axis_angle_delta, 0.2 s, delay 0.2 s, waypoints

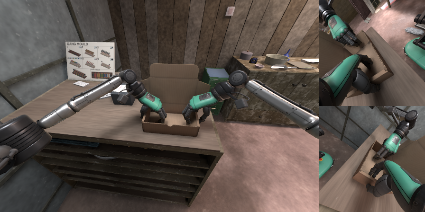R 511 -102 53, 0 3 -100, 4 100 3, 27, tips 15 28 123, 24 69 125, 6 70 125, -10 41 63, -22 39 57. L 518 84 32, 1 9 -100, 4 99 9, 63, tips 15 -9 124, 24 -92 124, 6 -82 125, -10 -41 62, -21 -40 56. Base. Head 6 32. Camera 143 9 423, 77 8 -63, 10 -100 -1

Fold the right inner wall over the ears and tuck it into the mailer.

right position: 0.2 -0.4 -0.5; rotation: -0.99 0.10 0.00 5.1; gripper: 2.0; thumb: 0.0 0.4 0.0; index: 0.0 -0.2 0.0; middle: 0.0 -0.2 0.0; ring: 0.0 0.0 -0.1; little: 0.0 0.0 0.0
left position: 0.0 0.4 -1.6; rotation: 0.99 0.16 0.00 2.8; gripper: 4.6; thumb: 0.0 -0.5 0.0; index: -0.1 0.4 0.1; middle: 0.0 -0.1 0.0; ring: 0.0 0.0 0.0; little: 0.0 0.0 0.0
base: 0.0 0.0 0.0
head: -0.1 0.0
